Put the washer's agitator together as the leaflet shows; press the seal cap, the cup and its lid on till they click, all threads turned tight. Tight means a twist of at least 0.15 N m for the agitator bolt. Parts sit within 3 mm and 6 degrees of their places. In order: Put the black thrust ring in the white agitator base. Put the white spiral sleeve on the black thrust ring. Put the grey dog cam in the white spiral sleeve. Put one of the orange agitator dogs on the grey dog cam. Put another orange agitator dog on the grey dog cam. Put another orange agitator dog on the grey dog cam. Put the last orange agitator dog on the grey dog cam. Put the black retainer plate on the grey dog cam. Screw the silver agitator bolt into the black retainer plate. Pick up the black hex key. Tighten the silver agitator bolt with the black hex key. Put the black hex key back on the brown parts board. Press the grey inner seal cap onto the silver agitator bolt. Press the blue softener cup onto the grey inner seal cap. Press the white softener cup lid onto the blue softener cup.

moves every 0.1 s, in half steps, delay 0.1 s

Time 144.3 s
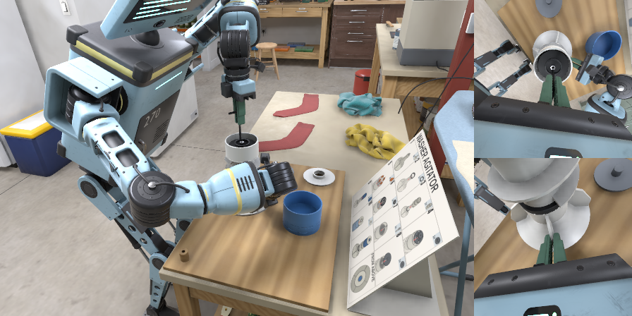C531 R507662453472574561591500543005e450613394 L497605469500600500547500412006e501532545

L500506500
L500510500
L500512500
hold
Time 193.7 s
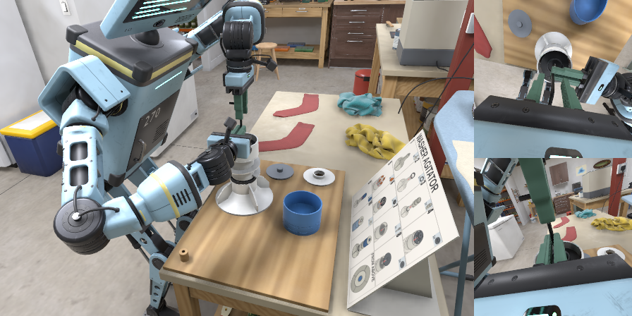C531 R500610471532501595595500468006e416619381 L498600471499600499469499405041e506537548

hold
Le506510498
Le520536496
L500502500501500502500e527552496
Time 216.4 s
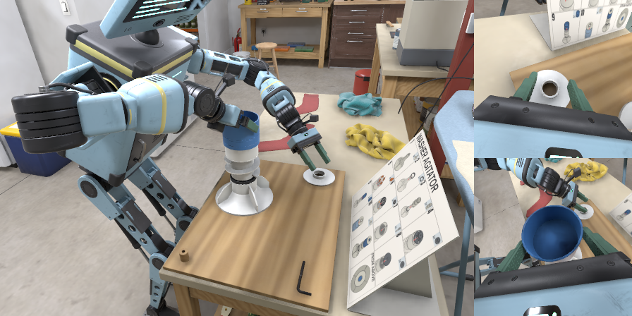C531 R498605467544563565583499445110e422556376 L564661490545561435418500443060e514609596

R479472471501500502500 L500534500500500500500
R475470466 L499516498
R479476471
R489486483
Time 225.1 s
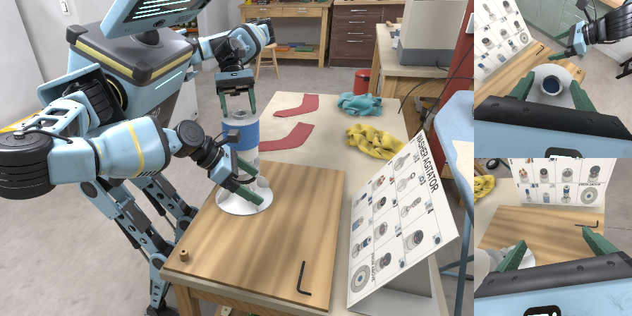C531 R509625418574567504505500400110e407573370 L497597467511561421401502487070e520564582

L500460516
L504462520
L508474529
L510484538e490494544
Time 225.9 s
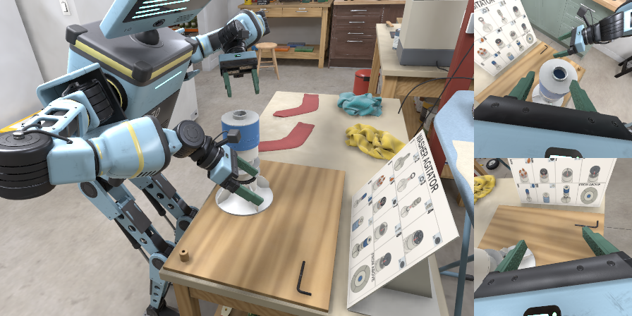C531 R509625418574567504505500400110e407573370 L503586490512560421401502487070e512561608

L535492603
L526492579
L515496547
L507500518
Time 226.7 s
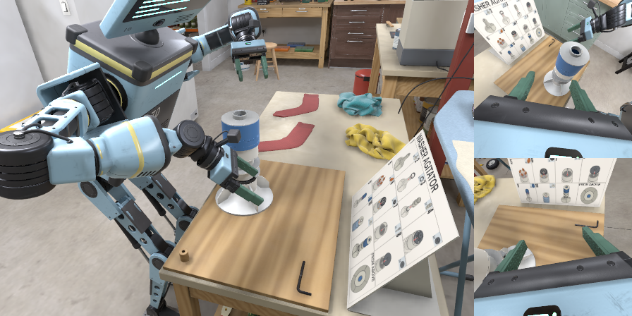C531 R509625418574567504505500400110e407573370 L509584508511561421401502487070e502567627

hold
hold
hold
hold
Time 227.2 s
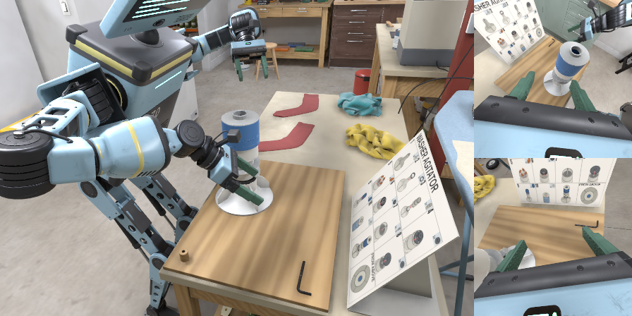C531 R509625418574567504505500400110e407573370 L509584508511561421401502487070e502567627

done
